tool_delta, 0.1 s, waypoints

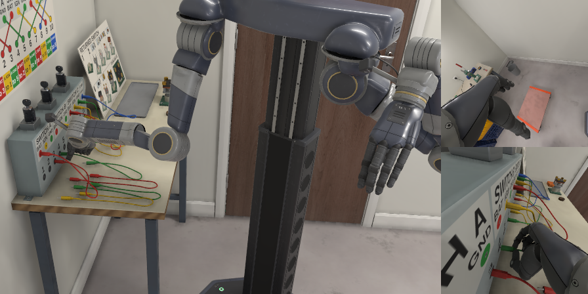R -469 846 1359, -45 89 9, 20 0 98, 0, tips 14 38 105, 20 53 108, 6 45 63, -10 43 56, -22 42 51. L 324 480 765, 0 100 0, 58 0 81, 96, tips 15 12 123, 21 -106 124, 4 -106 125, -13 -107 122, -28 -104 102. Base. Camera 885, 2 50 87, 100 -5 0

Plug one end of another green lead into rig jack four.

R510495504501501498500t505509496i501490494m500499502r500500500l500500500 L502499500500500500500
